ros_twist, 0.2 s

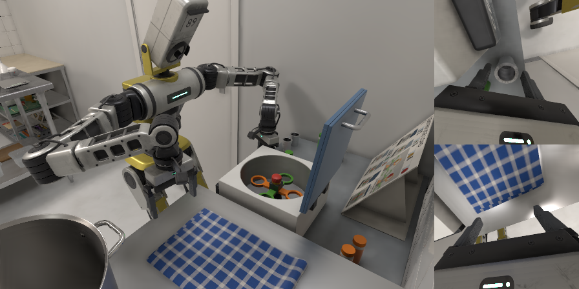R 390 -311 217, 0 0 -100, -17 -98 0, 110. L 351 227 60, -1 0 -100, -89 46 1, 64. Base. Camera 837 -663 714, -55 66 -51, 78 63 -3

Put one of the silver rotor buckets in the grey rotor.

right_twist: {linear: {x: 0.000, y: 0.000, z: 0.000}, angular: {x: 0.00, y: 0.00, z: 0.00}}
right_gripper: {position: 0.110}
left_twist: {linear: {x: 0.000, y: -0.001, z: 0.003}, angular: {x: 0.00, y: -0.04, z: 0.00}}
left_gripper: {position: 0.024}
cmd_vel: {linear: {x: 0.000, y: 0.000}, angular: {z: 0.00}}
